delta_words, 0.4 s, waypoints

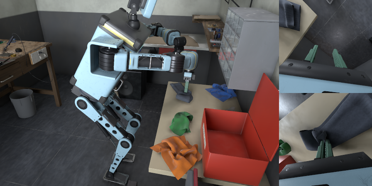R 309 642 1185, -12 93 -35, 31 37 88, 4. L 293 602 1464, 1 100 0, -30 1 96, 50. Base. Camera 672, 0 49 87, 100 0 0

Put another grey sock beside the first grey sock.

R right 1 up 1 away 3 tipaway 2 tipright 1 open 40 L right 0 tipaway 0 open 6 B500500500
